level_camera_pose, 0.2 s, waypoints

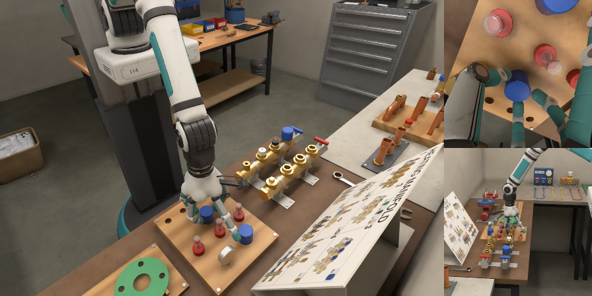R -68 550 442, 0 100 0, -92 0 -39, 42, tips 0 -28 147, 113 -36 129, 17 24 146, -17 24 147, -113 -37 129. Base. Camera 585, -3 61 79, 100 5 0
R483638361500600500408500461042t500500500i500500500m500500500r500500500l500500500 B500500500

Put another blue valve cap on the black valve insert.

R483638361500600500408500461033t500505500m497496500r503496500l500501501
